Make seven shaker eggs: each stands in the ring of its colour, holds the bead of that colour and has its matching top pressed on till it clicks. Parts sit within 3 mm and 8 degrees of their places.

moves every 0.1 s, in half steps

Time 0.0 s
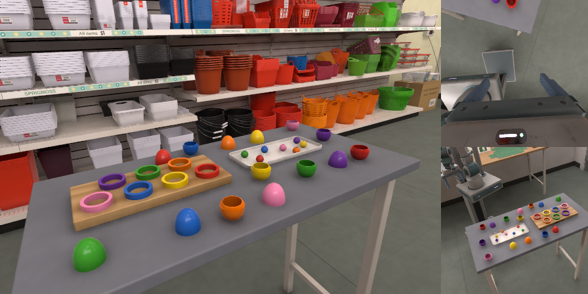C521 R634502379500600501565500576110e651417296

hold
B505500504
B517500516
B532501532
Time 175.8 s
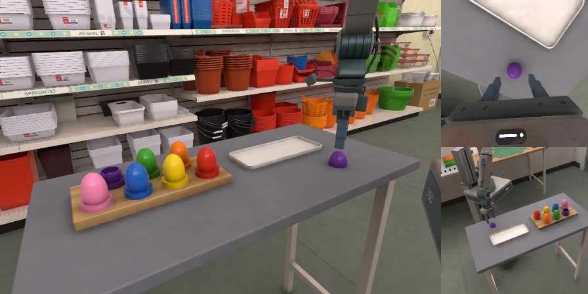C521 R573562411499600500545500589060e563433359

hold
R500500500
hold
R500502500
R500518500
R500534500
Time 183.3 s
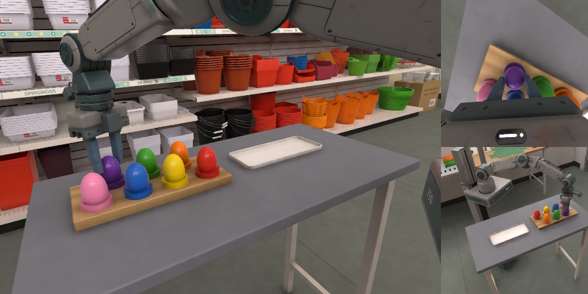C521 R437560383499600500545501589043e511484338

R502478500
hold
R500498500
hold
hold
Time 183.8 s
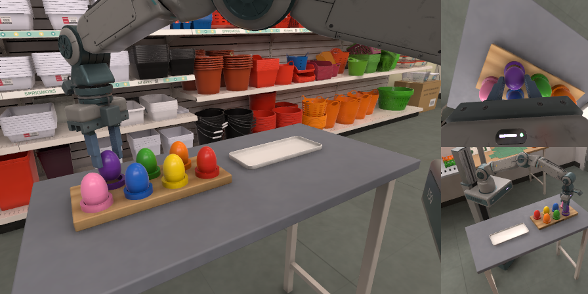C521 R437557383499600500545501589043e512483338

hold
R500510500e496508494
R500518500
R500518500
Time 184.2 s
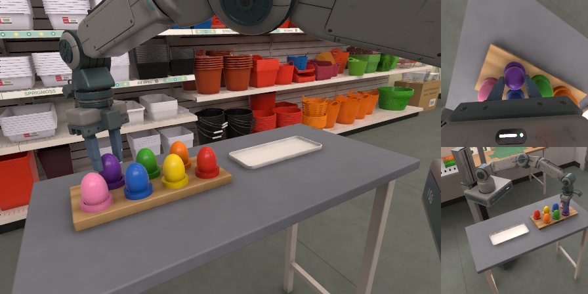C521 R437559382499600500545501589043e511484337

R500510500
R502504500
R500502500
hold
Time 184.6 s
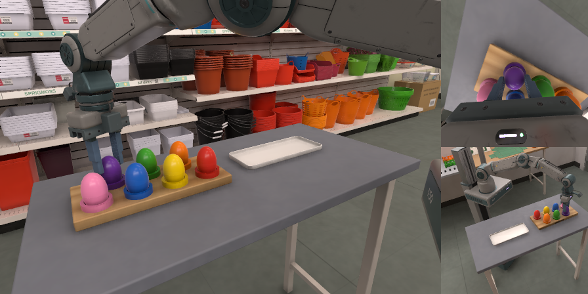C521 R437561382499600500545501589043e511484337

hold
R500500502500500500517
hold
hold
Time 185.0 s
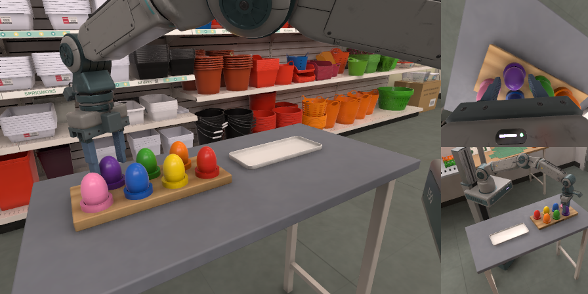C521 R437561383499600500545501589060e511485337

hold
hold
hold
R500486500
R502470498
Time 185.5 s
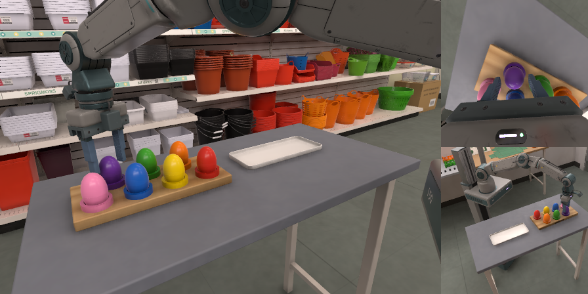C521 R437559383499600500545501589060e511484337

R502444498
R504424498
R512410497
R527408492
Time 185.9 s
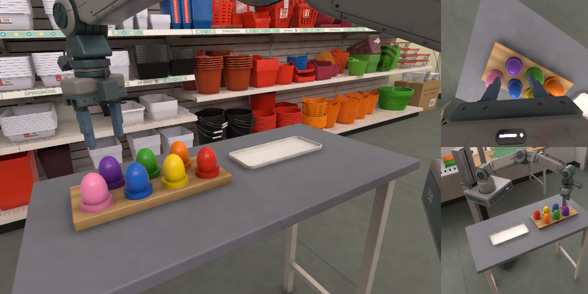C521 R439543382499600500545501589060e514476337

R537416485
R543428481
R545446483e529440462
R539460485
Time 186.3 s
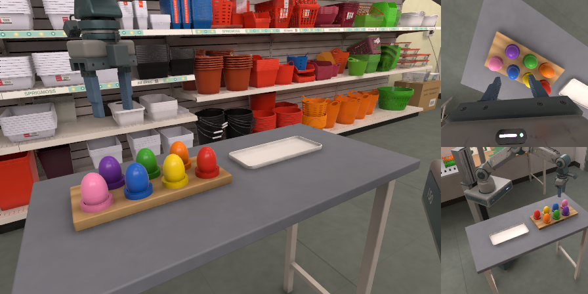C521 R448529378499600500545501589060e520461330

R529474488
R519484493
hold
hold
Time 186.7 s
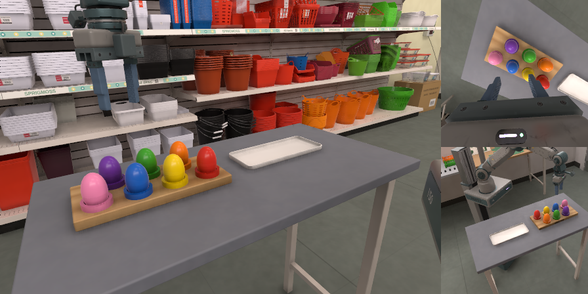C521 R451526377499600500545501589060e523456326

hold
hold
hold
hold
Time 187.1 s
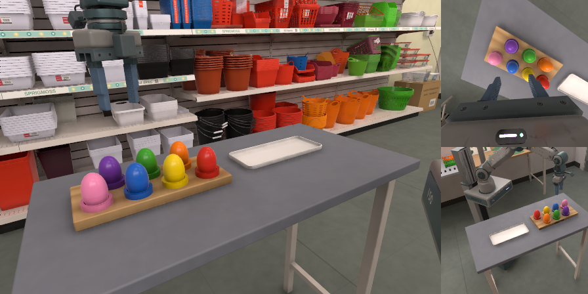C521 R451526377499600500545501589060e523456327

hold
hold
hold
hold
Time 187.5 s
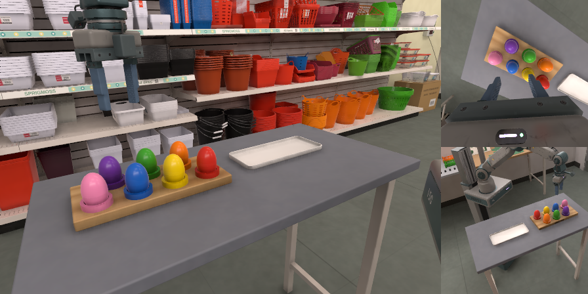C521 R451526377499600500545501589060e523456327

done
